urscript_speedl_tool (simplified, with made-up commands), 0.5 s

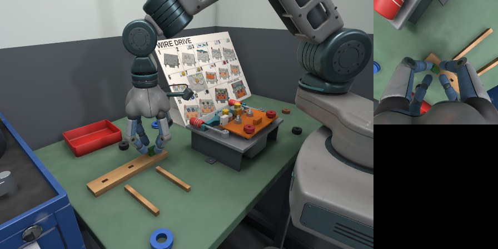R -96 316 512, 0 100 0, -69 0 -72, 31, tips 0 -25 157, 25 0 158, 0 25 158, -25 0 157. Base. Camera 364, -1 45 89, 100 1 0

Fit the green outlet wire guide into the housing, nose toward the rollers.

speedl(in_tool([0.000, 0.000, 0.008, 0.00, 0.00, 0.00]), a=5)
rq_move(234)
set_thumb([0.000, 0.009, 0.000])
set_index([-0.018, 0.000, 0.000])
set_middle([0.000, -0.012, -0.001])
set_ring([0.012, 0.000, 0.000])
set_base([0.000, 0.000, 0.000])
